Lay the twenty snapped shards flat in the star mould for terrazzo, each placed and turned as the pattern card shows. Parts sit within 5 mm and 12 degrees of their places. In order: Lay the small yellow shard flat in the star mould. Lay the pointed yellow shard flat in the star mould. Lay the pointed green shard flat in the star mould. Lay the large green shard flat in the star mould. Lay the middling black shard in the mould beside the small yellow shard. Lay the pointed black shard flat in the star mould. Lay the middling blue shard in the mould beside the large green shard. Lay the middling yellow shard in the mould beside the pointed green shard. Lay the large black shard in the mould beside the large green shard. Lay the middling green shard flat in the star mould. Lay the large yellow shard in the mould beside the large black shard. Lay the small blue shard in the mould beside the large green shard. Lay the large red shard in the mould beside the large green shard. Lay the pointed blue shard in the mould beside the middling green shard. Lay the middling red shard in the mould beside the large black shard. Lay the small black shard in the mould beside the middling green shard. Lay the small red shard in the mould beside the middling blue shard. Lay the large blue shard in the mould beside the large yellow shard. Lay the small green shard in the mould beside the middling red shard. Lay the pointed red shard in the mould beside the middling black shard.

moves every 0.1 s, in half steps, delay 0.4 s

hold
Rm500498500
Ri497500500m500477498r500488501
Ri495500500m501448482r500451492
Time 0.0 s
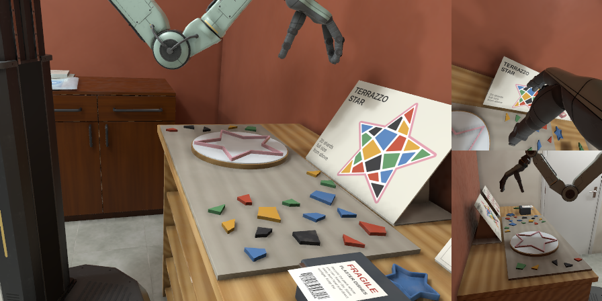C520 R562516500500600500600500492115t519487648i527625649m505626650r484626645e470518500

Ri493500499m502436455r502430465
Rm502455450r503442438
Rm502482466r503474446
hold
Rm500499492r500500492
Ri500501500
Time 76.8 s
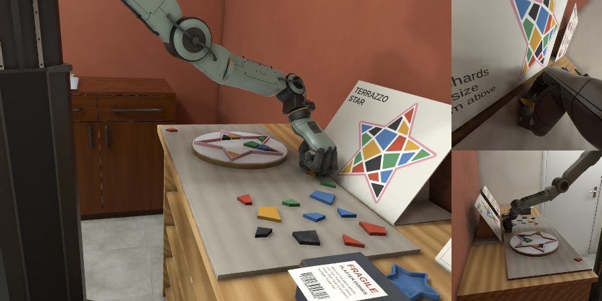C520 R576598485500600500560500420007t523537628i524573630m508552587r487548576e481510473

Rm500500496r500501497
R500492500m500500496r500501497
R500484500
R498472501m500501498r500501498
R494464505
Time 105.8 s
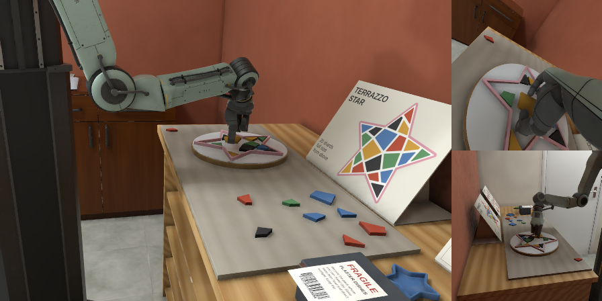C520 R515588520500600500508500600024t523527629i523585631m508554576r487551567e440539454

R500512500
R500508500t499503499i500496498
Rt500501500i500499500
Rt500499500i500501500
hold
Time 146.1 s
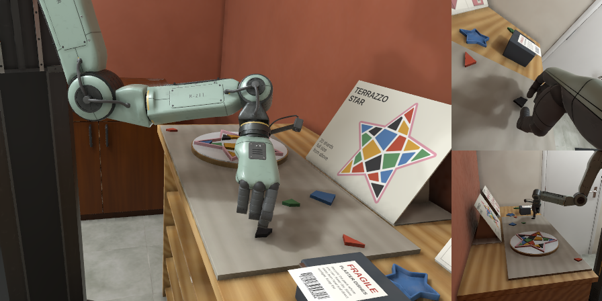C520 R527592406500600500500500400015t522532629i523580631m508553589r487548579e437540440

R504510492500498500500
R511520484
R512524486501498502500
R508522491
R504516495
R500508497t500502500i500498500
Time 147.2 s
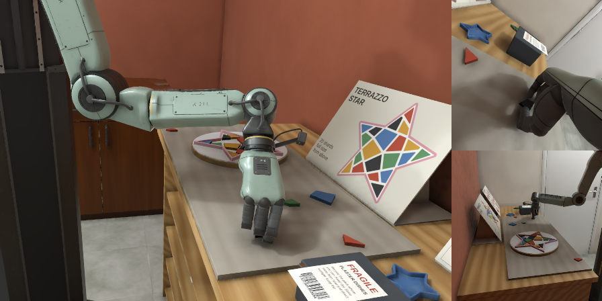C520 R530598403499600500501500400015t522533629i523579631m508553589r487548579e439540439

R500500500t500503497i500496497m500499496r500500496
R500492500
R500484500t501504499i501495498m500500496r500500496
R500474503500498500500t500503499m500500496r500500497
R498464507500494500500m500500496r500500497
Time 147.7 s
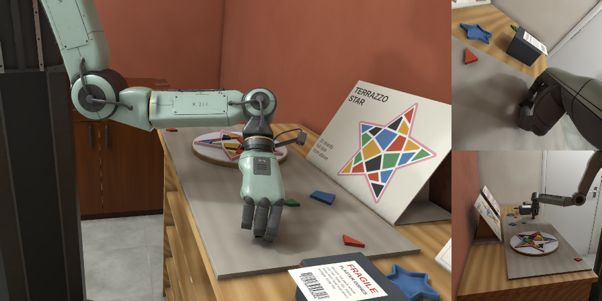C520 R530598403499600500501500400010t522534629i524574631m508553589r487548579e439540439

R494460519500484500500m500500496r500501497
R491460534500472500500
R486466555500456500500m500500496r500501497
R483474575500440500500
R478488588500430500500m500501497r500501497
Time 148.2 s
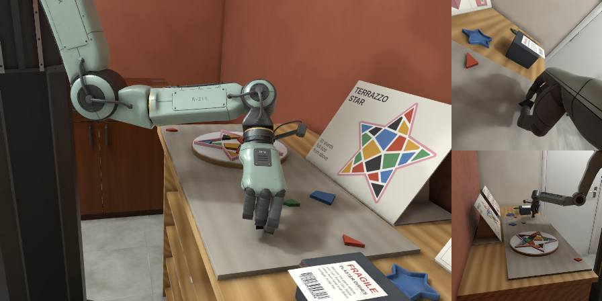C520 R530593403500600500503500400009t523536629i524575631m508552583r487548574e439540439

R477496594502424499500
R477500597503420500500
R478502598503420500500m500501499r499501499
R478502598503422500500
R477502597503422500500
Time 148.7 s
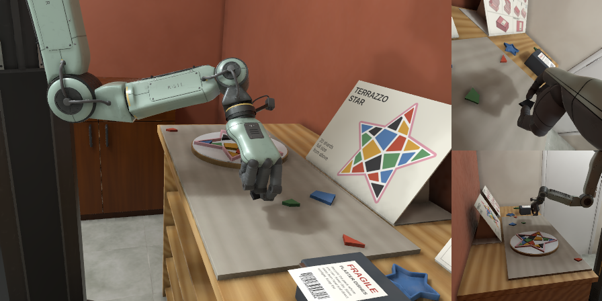C520 R526584420500600499548499412009t523536629i524574631m508553577r487550569e423543441

R477502597503420500500
R478500598504420499500
R478500598504422499500
R478500598503420500500
R478502598503420500500
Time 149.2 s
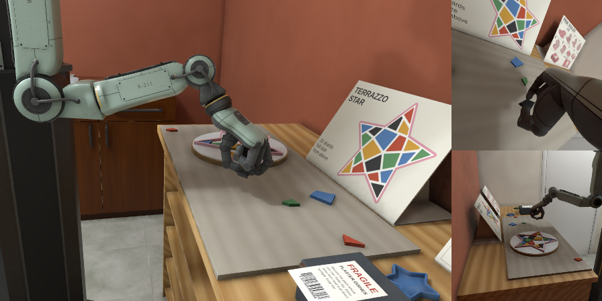C520 R520584447499600498595500469010t523536629i524574631m508554576r486551567e407543440

R480502597504422502500
R478502598504422502500
R480500597504420502500
R478500598504420502500
R478500598504420502500
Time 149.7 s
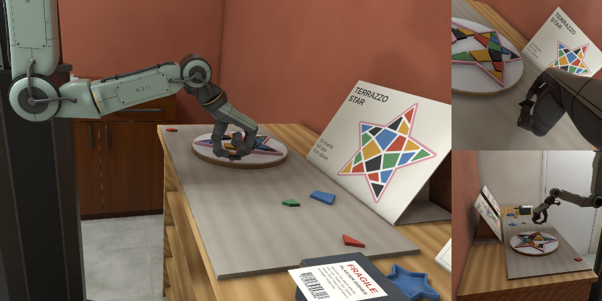C520 R515584474501600498591500542010t523536629i524574631m508554576r486551567e407543439

R478502598502420503500
R480504597502422503500
R480506594502426503500
R480508587501430502500
R483508572501442502500
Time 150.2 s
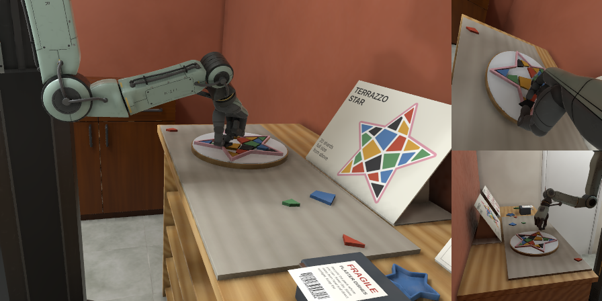C520 R509584501501600499537501593010t523536629i524574631m508554576r486551567e422543444

R489508553502458503500
R493508530502476503500
R495506514503488500500
R498504504
hold
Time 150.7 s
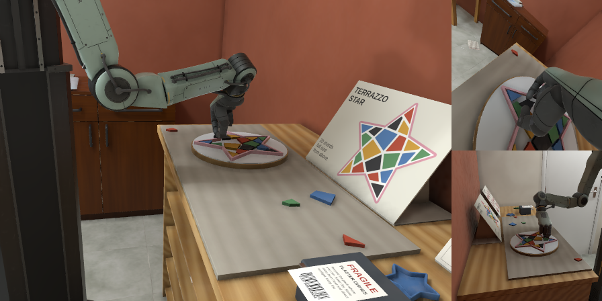C520 R504586525501600499471501596010t523536629i524574631m508554576r486551567e442538457

hold
hold
hold
R500506497
R500512497500502500500
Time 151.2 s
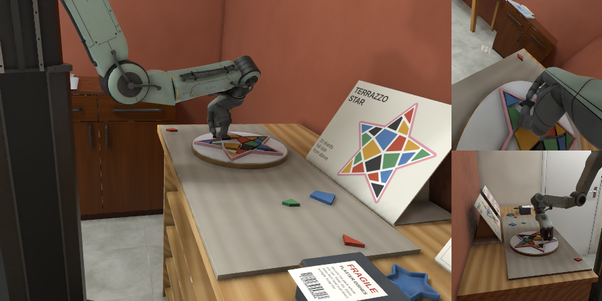C520 R503588529500600500460500591010t523536629i524574631m508554576r486551567e446536460

R500514500
R500512500500502500500
R499510498
R499506498i501496499
Rt500501500i500499500
Rt500499500i500501500
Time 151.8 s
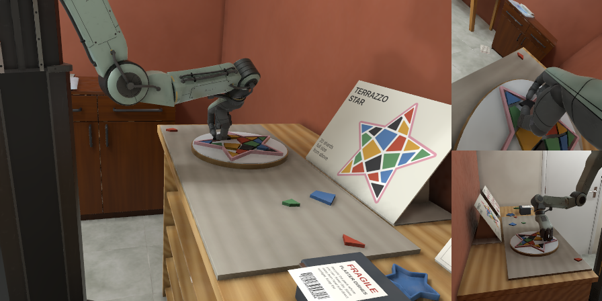C520 R503590529500600500460500592010t523536629i524574631m508554576r486551567e446536460

hold
Rt500498500i500502500
Rt500498500i499504500m500499506r500498505
R500500500t500499500r500498506
Rm500499506
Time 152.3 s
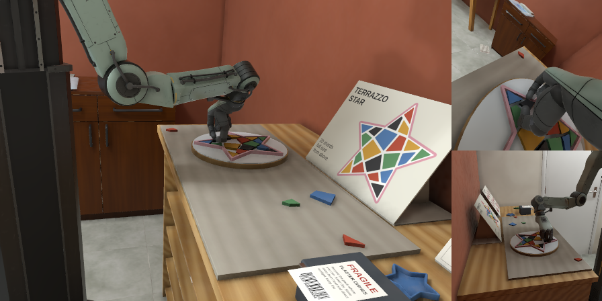C520 R503591529500600500461500592010t523535629i524574631m508554576r486551567e446536460

hold
R500496500m500500501
R500492500i500501500
R498486501m500500502r501499503
R494482505m500500504r501499504
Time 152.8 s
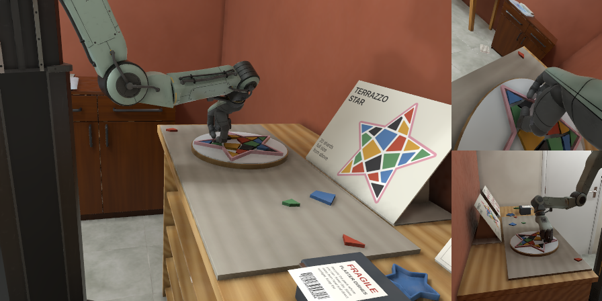C520 R503591529500600500461500592014t523533629i523578631m508553582r486549573e446536460

R480478517m500500505r500499505
R465478533500498500500i500499500m500500504
R443484554r500500502
R425488570500498500500m500500502r500500501
R412498583500496500500
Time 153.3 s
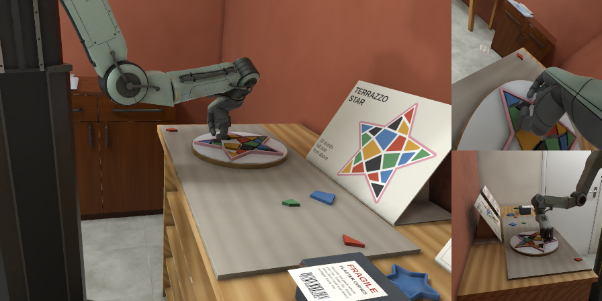C520 R503588529500600500461500592014t522533629i523579631m508553585r487548576e445536460

R407508589501496502500r500500501
R407514589501496502500
R413518581
R430520567503498500500
R447518549503498500500
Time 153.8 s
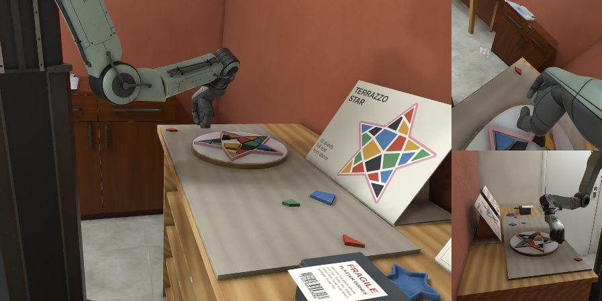C520 R486585546501600499459501591013t522533629i523579631m508553589r486548579e439537464

R470516530
R485514513
R494510505
hold
R502502499
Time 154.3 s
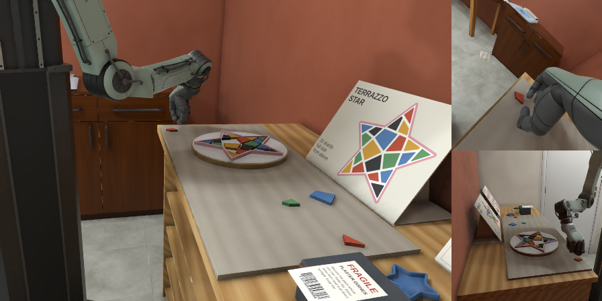C520 R466590566500600499457501590013t523533629i523579631m508553590r486548580e434536471

hold
R502500499
hold
hold
R491510504500498500500
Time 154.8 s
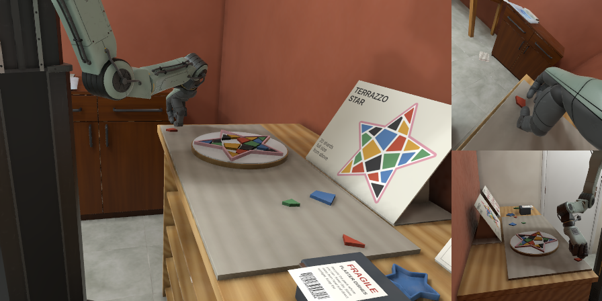C520 R464592568500600500457500590013t523533629i523579631m508553590r486548580e433536472

R483520507500496500500
R483522507
R489520506
R494516502
R498510501t499502500i500498500
R500504500t500505500i501495500
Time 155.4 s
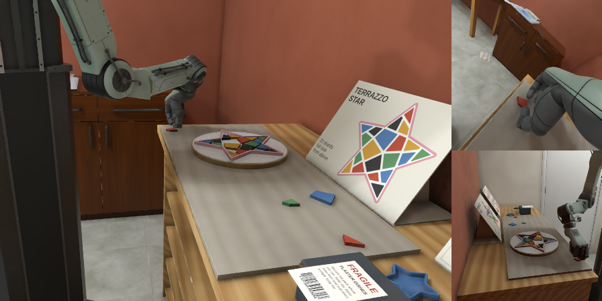C520 R462594569500600500455500589013t523533629i523579631m508553590r486548580e433536472

Ri501495500
Ri500495500
Rt500499500i500498500
Rt500499499i500498499m500500499r500500499
Rt500502498i501496498m500500496r500500497
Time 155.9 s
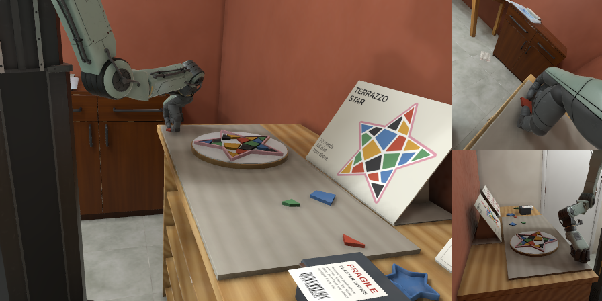C520 R461598570500600500455500589010t522535629i523577631m508553590r486548580e433536473

Rr500500496
R500498500t501505498i501496498m500500496r500500496
R500492500m500500496r500500496
R500484500m500500496r500500497
R502474499i500495498m500500496r500501497
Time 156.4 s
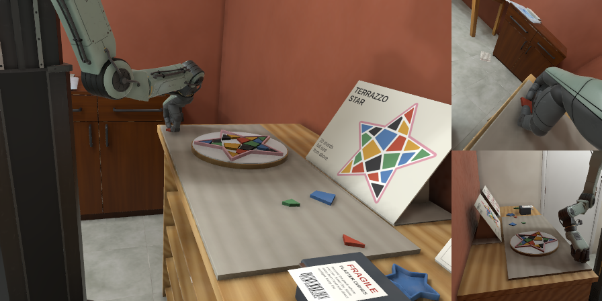C520 R461598570500600500455500589008t522536628i524573631m508553588r486548579e433536472

R506464495500498500500m500500496r500501497
R521460485500496500500
R537460473500494500500i501495498m500500497r500501497
R559466459498492501500
R580474446498488501500t500505498m500501498r500501498
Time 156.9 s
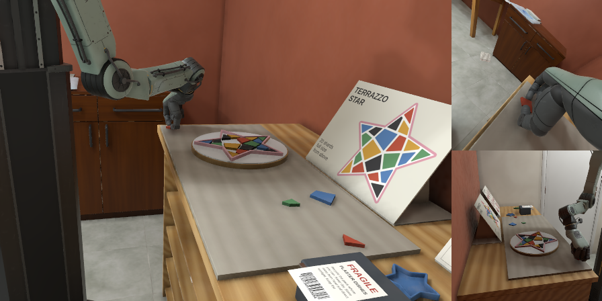C520 R461594570500600500455500589007t523537629i524573631m508553581r486548573e433536472

R594486435498484501500
R601494431498484501500m500501499r500502499
R604500428498484501500
R605500427499484498500
R604500426499484498500
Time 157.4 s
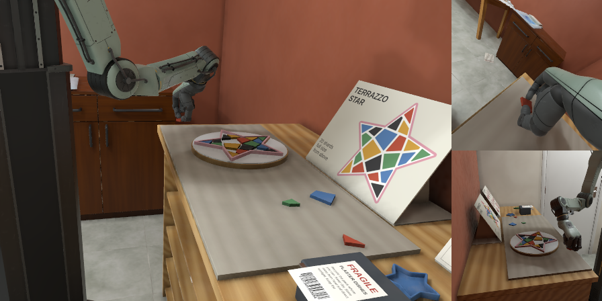C520 R473585560500600501449500586008t523537629i524573631m508553577r486550569e438535471

R603500427497484500500
R604502428497484500500
R602504430497484500500
R594506433499484498500
R585508440499486498500
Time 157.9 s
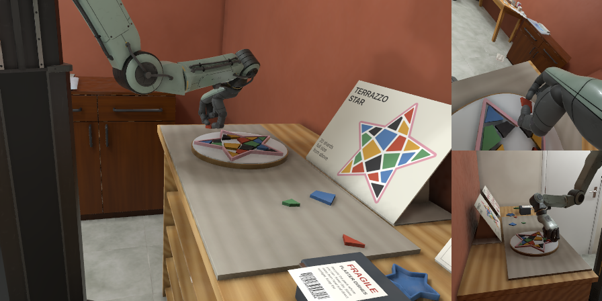C520 R501584540500600501436499577008t522537629i524573631m508554576r486552568e454530470

R572508449499490498500
R557506460499492498500
R537506473499494498500
R519506486
R506506495499498498500
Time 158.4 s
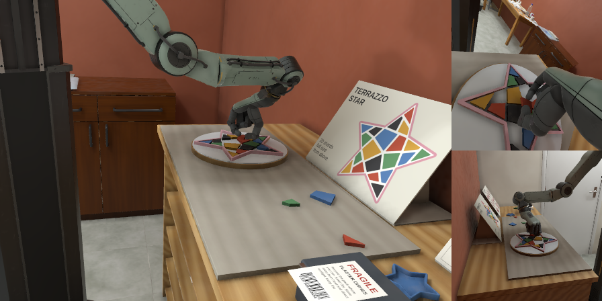C520 R527586521499600501426499567008t522537629i524573631m508554576r486552568e476516469

hold
hold
hold
hold
R500506500
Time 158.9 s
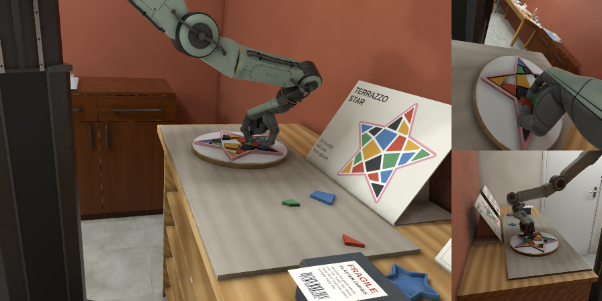C520 R536588514500600500423499563008t522537629i524573631m508554576r486552568e486506469

R500512500
R500514500
R501512502
R501508502
R500504500t500503499i501496498
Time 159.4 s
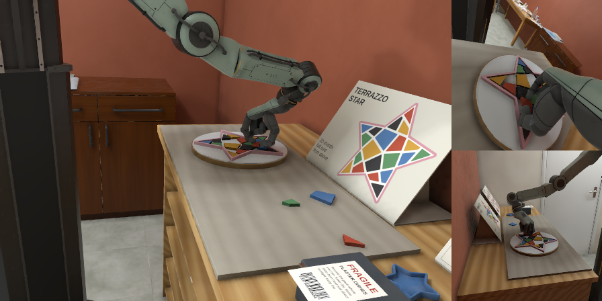C520 R536588514500600500422500563008t522537629i524573631m508554576r486552568e486506469

Rt500501500i500499500
Rt500499500i500501500
hold
Rt500498500i500502500m500500501r500500501
Rt500498500i499504500m500499506r500498505
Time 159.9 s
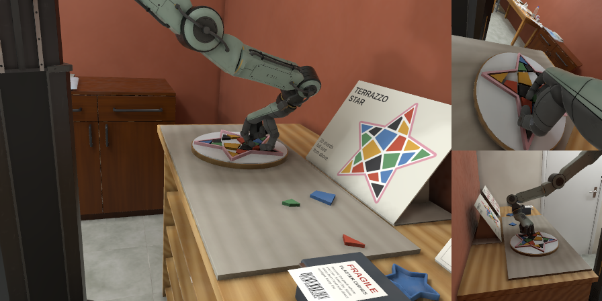C520 R536591515500600500422500563008t522537629i524573631m508554576r486552568e488503470

Rt500499500m500498509r500499506
R500500500m500498509r500499506
Rt500501500m499500507r500499506
R500496500r500498505
R500492500500502500500r500498504
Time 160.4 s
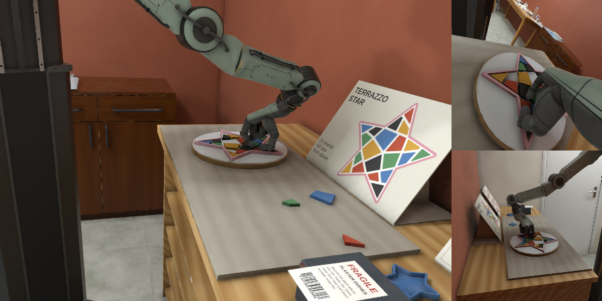C520 R536591514500600500422500563011t522535629i524575631m508554578r486551569e488504470

R500486497m500500501
R504480492500504500500t500498500i500502499
R512478479500512500500t500495500i500505499
R520480460500524500500t500492500i499508500m500500501
R534482435500538500500t500491499i499510500
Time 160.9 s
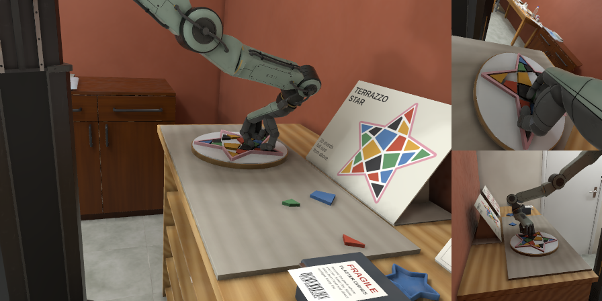C520 R536590515500600500423500564011t522535629i523578631m508552588r486549579e487505470

R546486414498550501500t500492500
R552494399500558500500t499495501i499504500
R556498394500562500500
R559500392500564500500
R561502390500566500500
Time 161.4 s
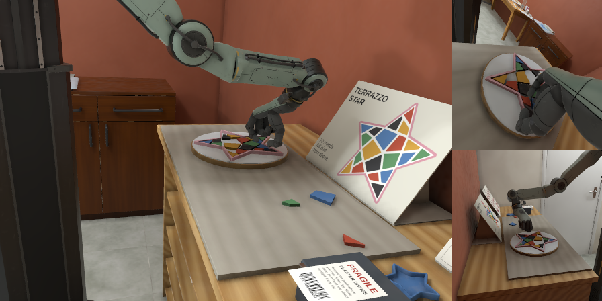C520 R541585506500600500436500577023t522527628i522586630m508552590r486548579e483512461

R560508389500566500500
R561510390499564498500
R557514396499562498500
R552520402499558498500
R542522419498546497500
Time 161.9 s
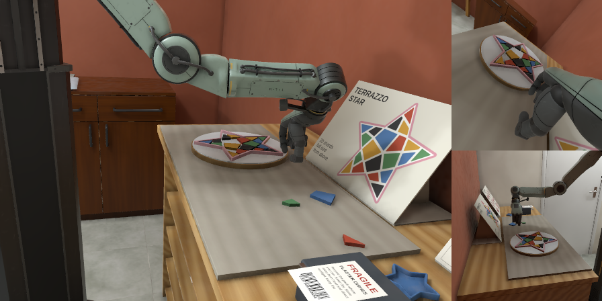C520 R556584476499600500490500599030t521523629i522590630m508552590r486548579e479519443

R533520441498534497500
R519518466499522498500
R509514486497510500500
R503510498
R501504502499500498500
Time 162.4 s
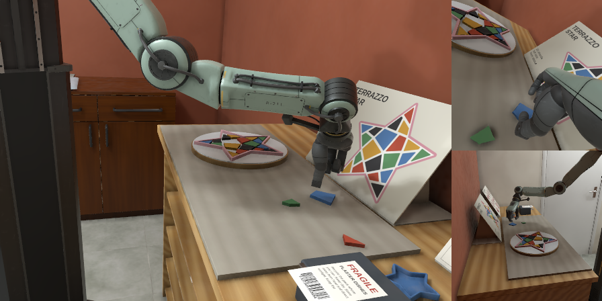C520 R570588449499600501544499590030t521523629i522590630m508552590r486548579e477520431

R500502500
hold
hold
hold
R498510511
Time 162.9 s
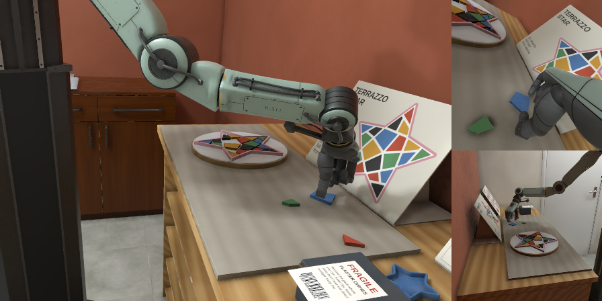C520 R572592444499600500553500585030t521523629i522590630m508552590r486548579e478519430

R497518520
R497522517
R498522511
R499516506
R501508502t500501500i500499500
R500504500t501505500i501495500
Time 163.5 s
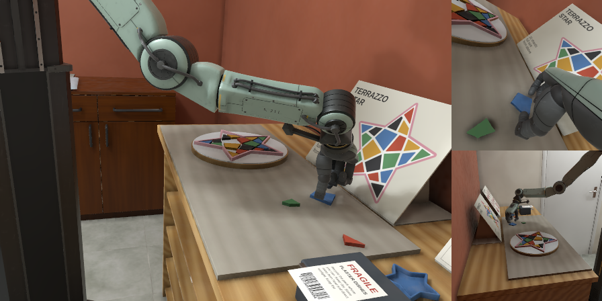C520 R572593445500600500553500585030t521523629i522590630m508552590r486548579e477519431

hold
Ri501495500
Ri500495500
Rt500500499i500498499m500500499
Rt500503498i500497498m500500497r500501497
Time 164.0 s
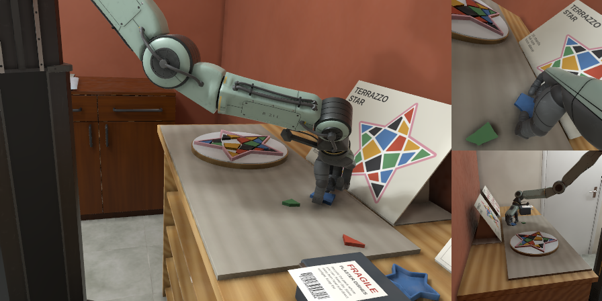C520 R572598448500600500553500585027t522524629i522588630m508552590r486548579e478519431

Rt500505498m500500496r500500496
Rt500505499i500495499m500500496
R500492500i501494499m500500496r500500497
R500484500m500500496r500500497
R498474501m500500496r500500497
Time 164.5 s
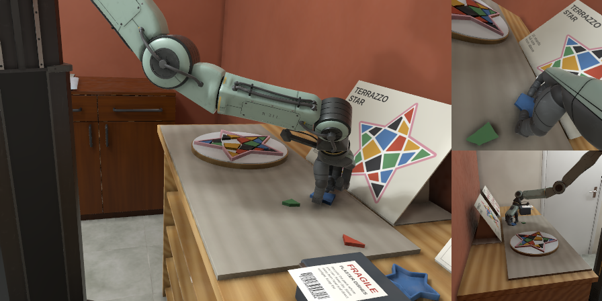C520 R572598448500600500553500585024t522526629i522584630m508552589r486548579e478519431

R495464506500498500500m501500496r500501497
R487460520500494500500m501500496r500501497
R476460535500490500500
R460466557500484500500m500501497r500501497
R445474578500480500500
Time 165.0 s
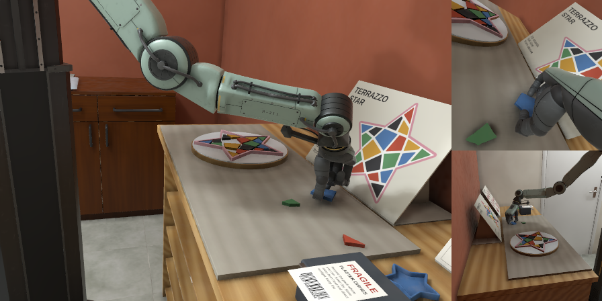C520 R572594448500600500553500585023t522526629i523585631m508552582r486548573e477520431

R437486589500476503500
R431496596500474503500m500501499r500502499
R431502598501472502500
R432502600501472502500
R432500600501474502500
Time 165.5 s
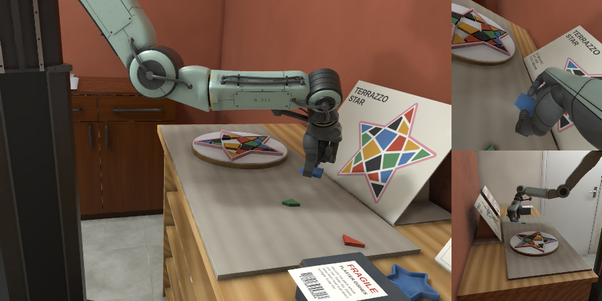C520 R564585460501600500543500590024t522526629i523585631m509553577r486550569e469526437

R429500599501474502500
R430500597501472502500
R431502598503472500500
R432504597503474500500
R431506596501474502500
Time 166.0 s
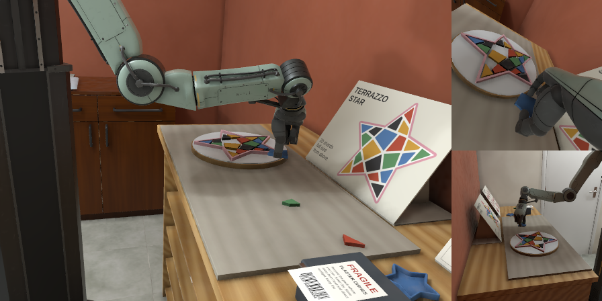C520 R546584487500600499519501598024t522526629i523585631m508554576r486552567e459532446

R435506593501474502500
R438508588501476502500
R451510571501482502500
R464510552503486500500
R480506530503492500500
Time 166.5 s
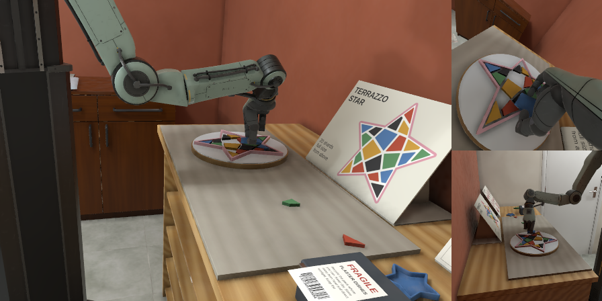C520 R527585515501600499493501600024t522526629i523585631m508554576r486552567e453534456

R491506514501496502500
hold
R500502500
R500500500
hold
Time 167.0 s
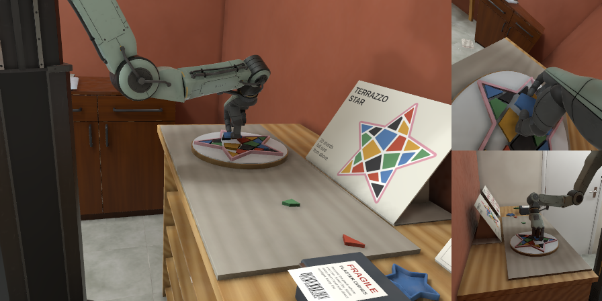C520 R515587532500600500477501597024t522526629i523585631m508554576r486552567e452533462

hold
hold
R500506497500502500500
R499512496502504499500
R500516497
R499514498500502500500
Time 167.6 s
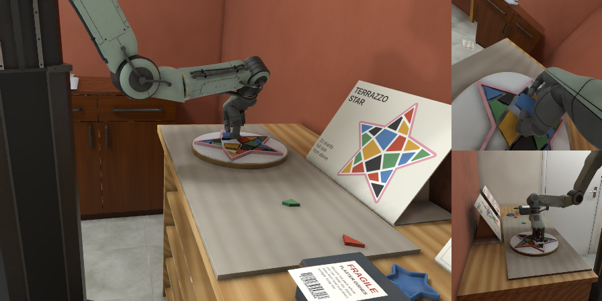C520 R515588533500600500476500597024t522526629i523585631m508554576r486552567e452533463

R499510498
R500508500t500503499i500496499
Rt500501500i500499500
Rt500499500i500501500
hold
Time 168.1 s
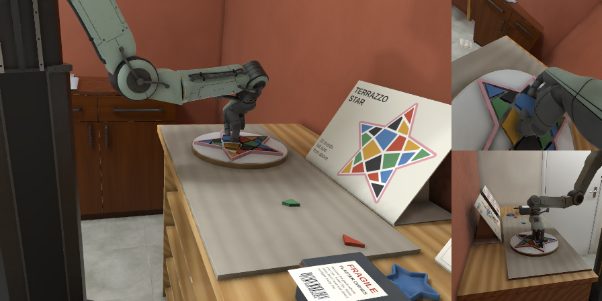C520 R515591532500600500479500598024t522526629i523585631m508554576r486552567e451533462

Rt500498500i500502500m500500501r500499501
Rt500498500i500503500m500499505r500498504
hold
Ri500502500m500499503
Ri499502500
